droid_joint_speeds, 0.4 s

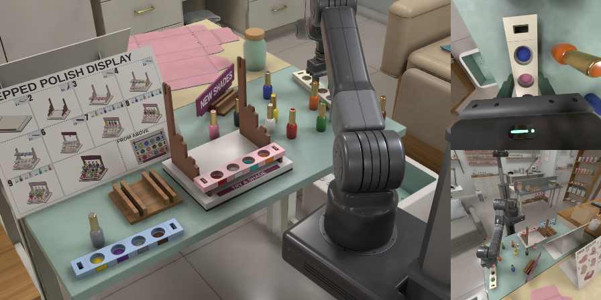R joints 39 74 41 0 66 -22, 568 -498 19, 0 0 -100, 30 95 0, 48. Torso joints 539. Base. Camera -408 765 921, 62 -53 -58, -67 -74 -3

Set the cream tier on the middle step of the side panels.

[-0.01, -0.30, 0.06, 0.01, 0.23, 0.25, 0.65, 0.000, 0.000, 0.000, 0.000]
